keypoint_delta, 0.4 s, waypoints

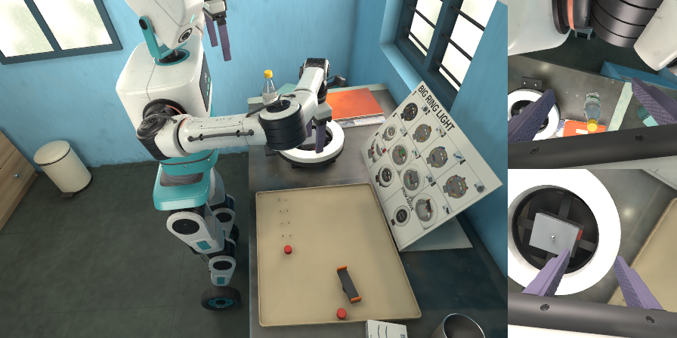R 122 672 765, 0 100 1, 31 1 -95, 74. L -169 447 1037, 0 100 0, -41 0 91, 128. Base. Camera 789, -8 71 70, 99 11 0

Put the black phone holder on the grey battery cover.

R509513379474500468521499526 L500500500499500500499500500 B499500500
